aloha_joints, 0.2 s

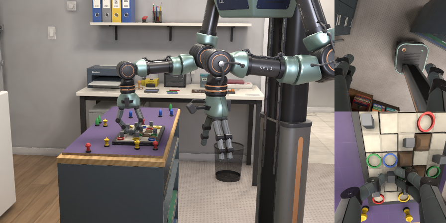R joints 3 3 84 4 -90 -159, 416 -250 49, -6 2 -100, -93 36 6, 16, tips 0 -16 146, 12 16 147, -12 17 146. L joints -21 19 119 18 -96 99, 302 301 128, 0 0 -100, 0 -100 0, 126, tips 0 75 145, 12 -74 147, -12 -74 147. Torso joints 945. Base. Camera 748 1300 464, -29 -93 -21, -96 30 1
[-0.374, 0.330, 2.081, 0.308, -1.683, 1.731, 1.00, 0.000, 0.075, 0.145, 0.012, -0.074, 0.147, -0.012, -0.074, 0.147, 0.048, 0.049, 1.467, 0.073, -1.574, -2.776, 0.12, 0.000, -0.016, 0.146, 0.012, 0.016, 0.147, -0.012, 0.017, 0.146, 0.945, 0.000, 0.000, 0.000]

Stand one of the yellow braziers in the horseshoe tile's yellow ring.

[-0.374, 0.330, 2.081, 0.308, -1.682, 1.731, 1.00, 0.000, 0.075, 0.145, 0.012, -0.074, 0.147, -0.012, -0.074, 0.147, 0.048, 0.049, 1.467, 0.073, -1.574, -2.776, 0.21, 0.000, -0.022, 0.146, 0.012, 0.022, 0.147, -0.012, 0.021, 0.146, 0.945, 0.000, 0.000, 0.000]
